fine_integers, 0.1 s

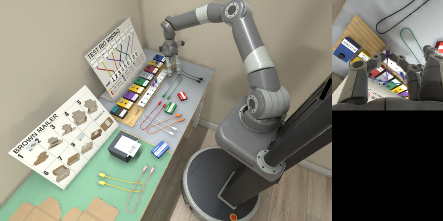R 699 -191 895, -1 0 -100, -86 52 1, 7, tips 0 -16 176, 30 100 174, 0 14 178, -30 100 174. Base. Camera 64 595 1777, 37 -44 -82, -76 -65 0
69946,-19094,89483,15402,-27258,-107,737,0,-1645,17556,3034,10013,17410,0,1423,17846,-3034,10047,17406,0,0,0

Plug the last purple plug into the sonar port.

70315,-19141,86755,15408,-27348,13,0,0,-1133,17381,3034,10053,17347,0,639,17578,-3034,10065,17393,25,-2,-1
